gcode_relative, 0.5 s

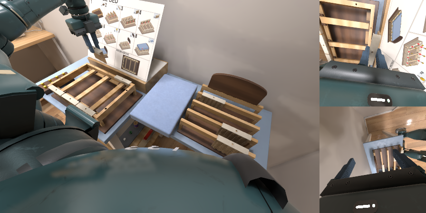R 548 -258 350, 0 0 -100, -100 0 0, 110. L 418 582 183, 0 -1 -100, 99 -12 0, 20. Base. Head 31 52. Camera 94 39 465, 53 32 -78, 52 -85 0

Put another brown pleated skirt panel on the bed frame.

T2 G91 G1 X-5.1 Y37.0 Z-71.2 A0.1 B0.4 C4.4 S0.0
